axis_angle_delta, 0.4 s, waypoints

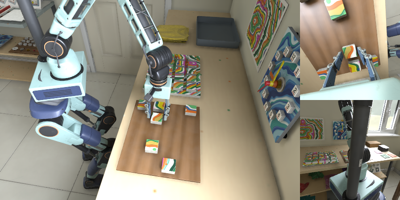R 404 -273 46, 0 0 -100, -93 36 0, 58. Camera 270 -843 712, 13 70 -70, 98 -18 -1

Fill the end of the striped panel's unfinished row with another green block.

position: 0.0 0.0 -0.9; rotation: -0.39 -0.87 -0.31 0.1; gripper: 4.1
